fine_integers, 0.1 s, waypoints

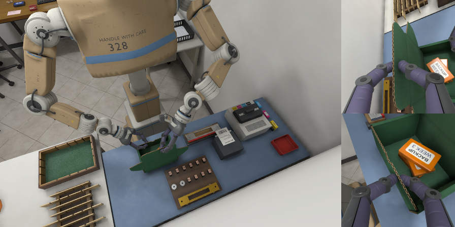R 338 -99 62, 39 63 -67, 85 -53 0, 0, tips 0 -8 146, 0 8 146. L 468 -47 246, 31 -69 -65, -88 6 -48, 0, tips 0 8 145, 0 -7 146. Base. Camera 712 -123 941, -47 22 -85, 42 91 0
33845,-9876,6244,-22347,-12388,-9925,0,0,-830,14552,0,829,14638,46763,-4736,24599,16375,-21308,12018,0,0,753,14515,0,-727,14611,0,0,0

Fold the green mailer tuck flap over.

33795,-9875,6243,-22456,-12312,-9997,0,0,-91,14244,0,-245,14140,45608,-4604,24344,15248,-22829,15586,69,0,-767,13764,0,1625,13337,5,0,-2
